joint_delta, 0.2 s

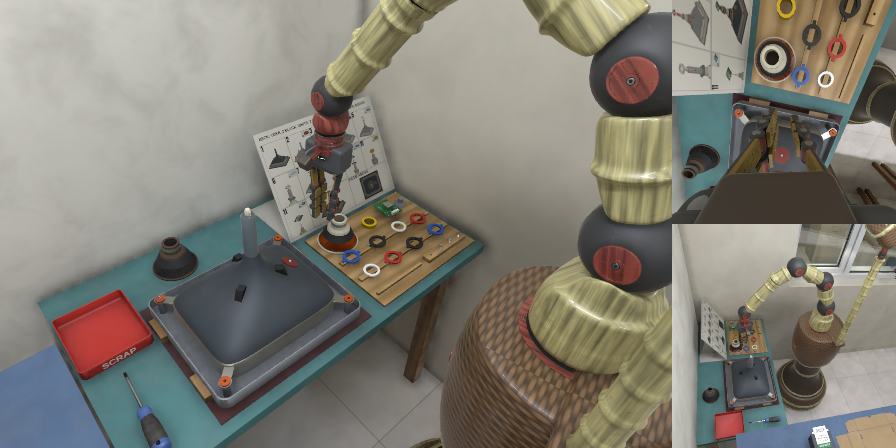R joints 7 19 33 90 1 37 77, 597 -66 182, 1 1 -100, -100 -8 -1, 20. Torso joints 227. Base. Camera 81 609 834, 45 -63 -63, -79 -61 5

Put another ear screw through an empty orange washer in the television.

R549481521534494467375500 B500500500
